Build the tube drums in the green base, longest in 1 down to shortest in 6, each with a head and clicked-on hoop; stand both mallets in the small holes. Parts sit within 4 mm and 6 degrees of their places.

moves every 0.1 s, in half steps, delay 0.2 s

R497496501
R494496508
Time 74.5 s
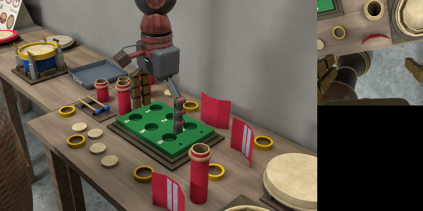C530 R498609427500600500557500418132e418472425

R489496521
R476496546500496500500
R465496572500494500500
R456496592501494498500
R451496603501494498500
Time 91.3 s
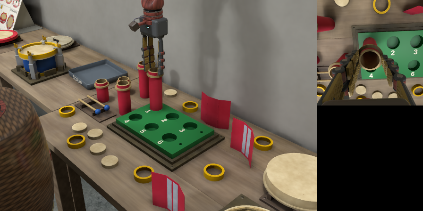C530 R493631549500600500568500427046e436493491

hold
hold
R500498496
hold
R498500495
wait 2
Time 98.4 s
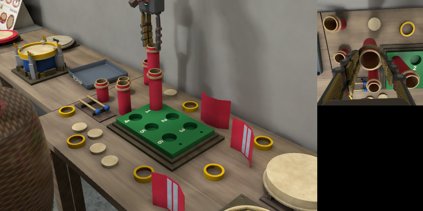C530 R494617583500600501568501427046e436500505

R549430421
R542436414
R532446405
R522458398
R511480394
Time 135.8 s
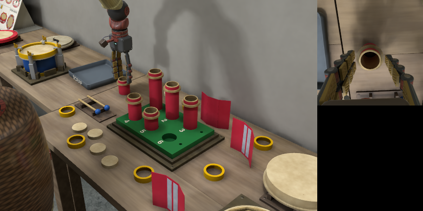C530 R458662599500600500568500426057e424523527

R499496497
hold
R499496497500500500496
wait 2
R498482495
R500466491
R501436478
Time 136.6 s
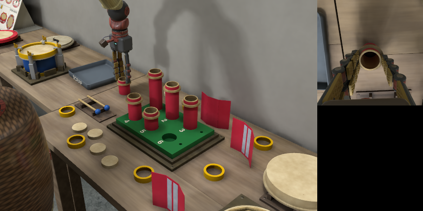C530 R458663599500600499568500426046e424523526

R502418460
R505410439500502500500
R507418418
R511430404500504500500
R515438400
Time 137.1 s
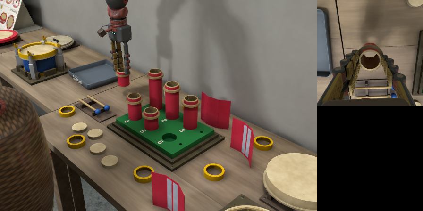C530 R459648593500600500567500426046e423510519

R520450393497504501500
R525456393497504501500
R530464391497504501500
R532466390497504501500
R537470390497504501500
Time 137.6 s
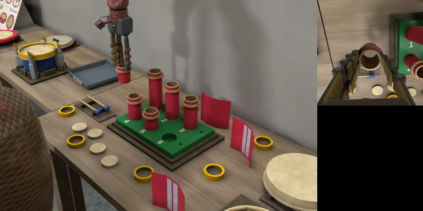C530 R463634568500600501565501424046e423492502

R542472392498504499500
R548476394498504499500
R550480395498504499500
R554486395498504499500
R560492397498504499500
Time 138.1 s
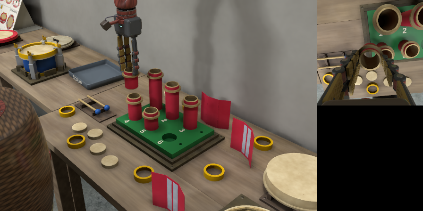C530 R474627539500600501562501422046e426481483

R564500402498504499500
R567506405498504499500
R570520408498504499500
R570534415
R563556425498502499500
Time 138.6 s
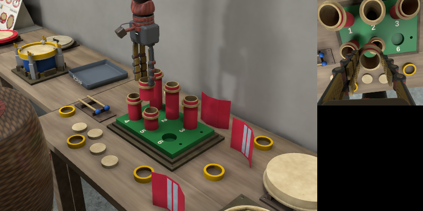C530 R490627516499600501560501420046e434480472

R555572439498502499500
R539582456
R525580474499502497500
R510562487
R502538494
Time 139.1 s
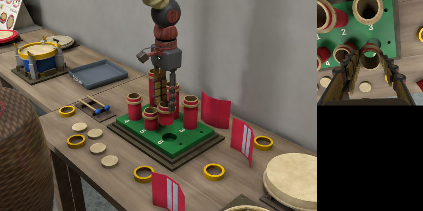C530 R504643501498600500558501419046e448492471

R499514497
hold
R498498499
hold
hold
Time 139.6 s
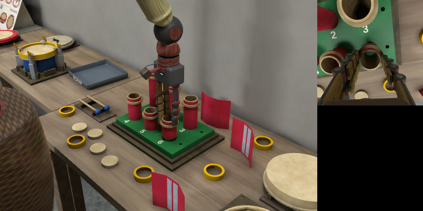C530 R505650500500600500558500418046e451495472

hold
hold
R498502499
R498506499
R498510499
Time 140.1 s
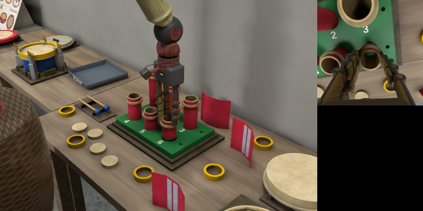C530 R505651500500600500558500418046e451495472

R501508498
R499508497
R499508497
R498508499
R498510499
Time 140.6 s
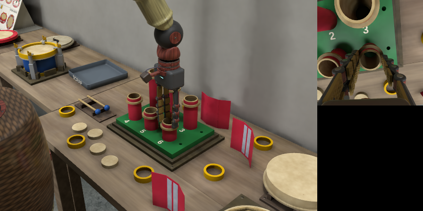C530 R505654500500600499558500418046e452497472

R498510499
R499510497
R499508497
R499506497
hold
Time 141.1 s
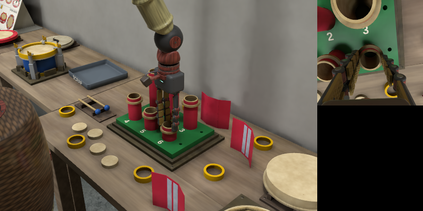C530 R505657500500600499558500418046e454500473

hold
hold
R498498499500500500514
hold
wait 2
R499496497
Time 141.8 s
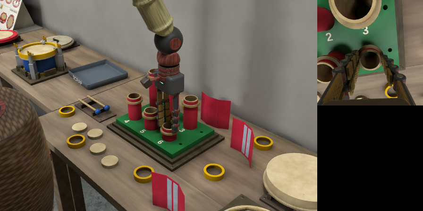C530 R505658500500600499558500418050e454500473

hold
hold
hold
R496482498500500500507
R492466499
R470444498501496498500
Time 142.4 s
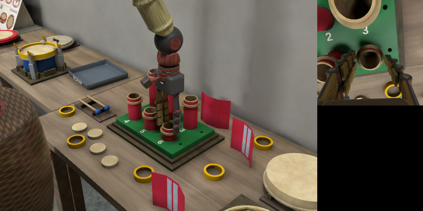C530 R505658500500600499558500418060e453500473

R441436494500492500500
R411452494500488500500
R392482492500486500500
R383514493499486502500
R387526495499486502500
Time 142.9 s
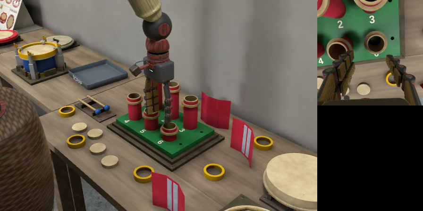C530 R492646499501600500562499422067e441488471

R387538495501486503500
R389540494502486501500
R390546492502486501500
R395548491502486501500
R408556491501488503500
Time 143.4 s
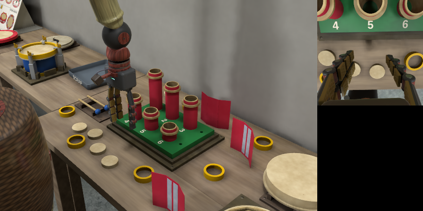C530 R464655498501600500572499430067e432488476

R429556493501492503500
R459548495
R482532497500498500500
R494514498
hold
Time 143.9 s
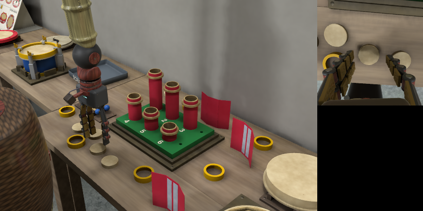C530 R446668497500600500576500436067e433497484

R499496497
hold
hold
hold
R501498498
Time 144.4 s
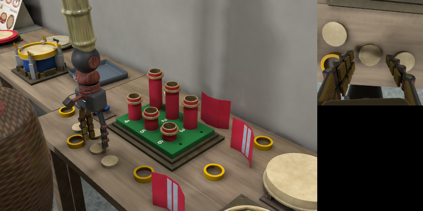C530 R445670497500600500577500436067e433497484

R501498498
R501498498
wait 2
R499504497
R499510497
R499520497
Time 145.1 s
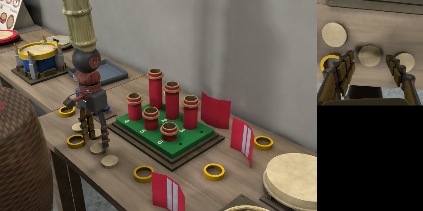C530 R446670497500600500577500436067e433498484

R501526498
R499524497
R499514497501500498485
R499506497
hold
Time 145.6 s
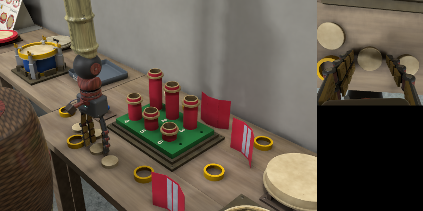C530 R446676497500600500577500436067e435503486

Re495506491
hold
hold
hold
hold
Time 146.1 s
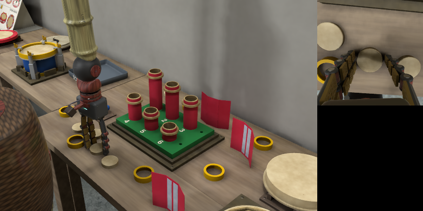C530 R446677497501600500577499436054e433504485

hold
hold
R499498497500500500515
hold
hold
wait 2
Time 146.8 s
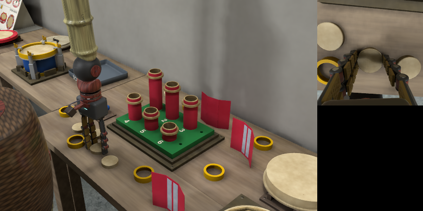C530 R446677497500600500577499436052e433504485

hold
hold
hold
R499494497
R499488497
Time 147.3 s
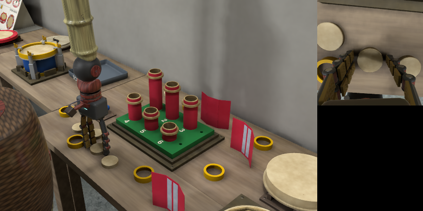C530 R446677497500600500577499436067e433504485

R501478498
R501470498
R499468497
R497474497
R499482497
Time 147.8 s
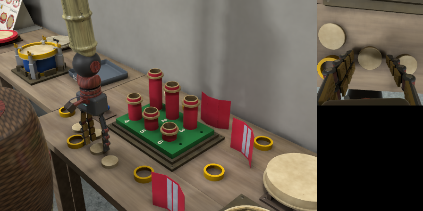C530 R446672497500600500577499436067e431500483

hold
hold
hold
R501490498
R499484497
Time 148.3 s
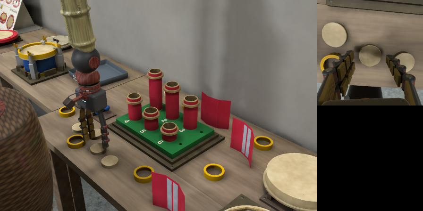C530 R446670497500600500577499436067e431498482

R499492497
R499506497
R499510497
R501504498
hold
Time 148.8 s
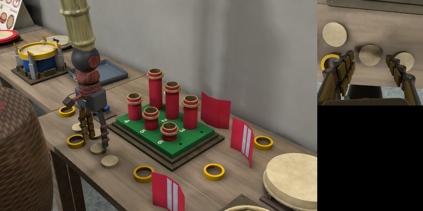C530 R446670497500600500577499436067e431498483

hold
hold
hold
R499502497
R499510497
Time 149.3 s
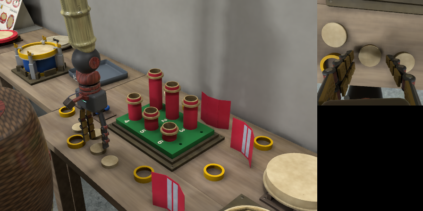C530 R446670497500600500577499436067e431498483

R499520497
R501526498
R501520498502500501500
R499512497502500501485
R499506497
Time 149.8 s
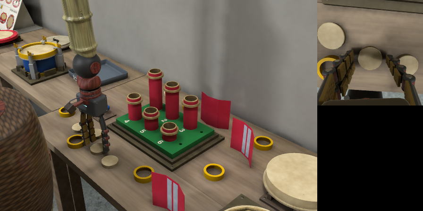C530 R446675497500600500577500436067e433503485

Re499510502
hold
hold
hold
hold
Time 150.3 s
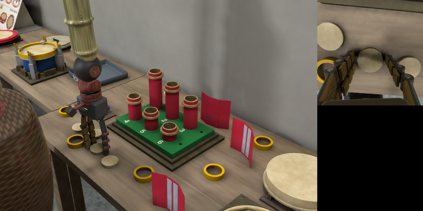C530 R446676497500600500577500436057e434504485

hold
hold
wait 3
R498498495
hold
hold
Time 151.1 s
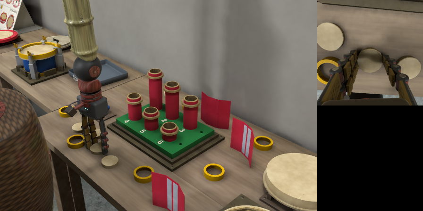C530 R446676497500600500577500436052e434504485

hold
R500482500
R504464502
R514438513
R525420524
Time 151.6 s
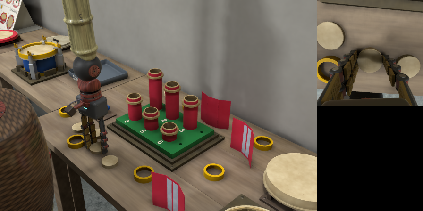C530 R446675497500600500577500436052e433503484

R537408540
R548408549
R555414559
R562422564
R563426566
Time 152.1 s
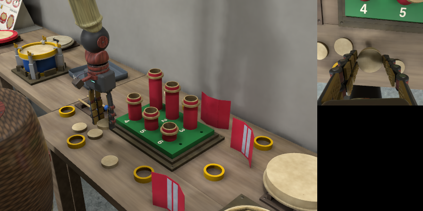C530 R455653507500600501577500436052e426487478

R565430567
R566432568
R566434568
R566434570
R567436571
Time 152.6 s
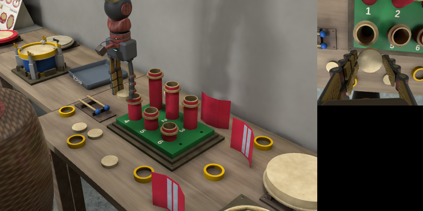C530 R472636525500600500577500436052e426483480

R569442573
R569452573
R565474567
R554498556
R533516534
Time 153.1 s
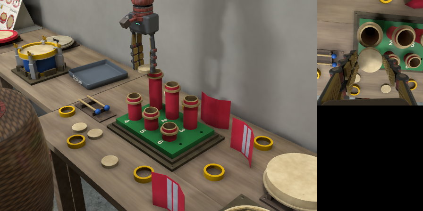C530 R489624544499600500577500436052e432486487

R514520513
R501514498
hold
hold
hold
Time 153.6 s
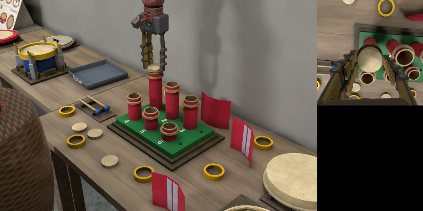C530 R493628549500600500577500436052e435491490

hold
hold
hold
hold
R498500495
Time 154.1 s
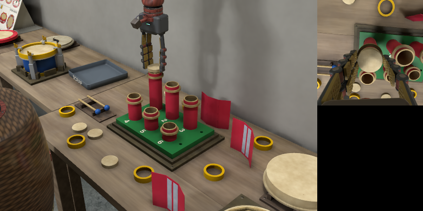C530 R493628549500600500577500436052e435491490

R498506495
R500512496
R501514498
R501512498
R499508497500500500510
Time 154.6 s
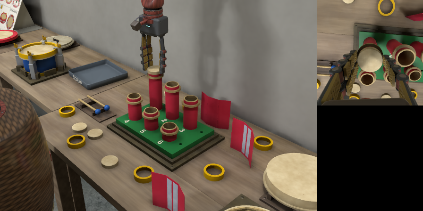C530 R493630549500600500577500436053e436492491

hold
R497500497
hold
hold
hold
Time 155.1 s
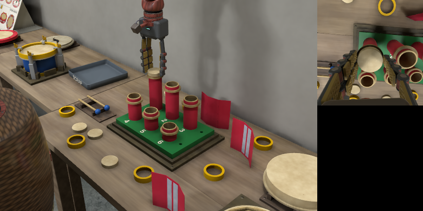C530 R493632549500600500577500436057e437493492

hold
R500496496
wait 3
R500482500500500500512
R506470507
R525476533501504498500
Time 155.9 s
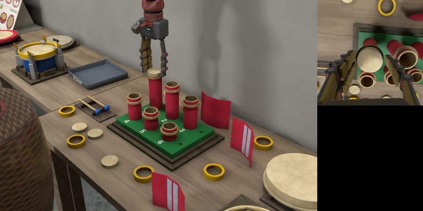C530 R493631549500600500577500436063e437493492

R546502555500508500500
R564538563500510500500
R575564554500508500500
R577582533500508500500
R577584518503508499500
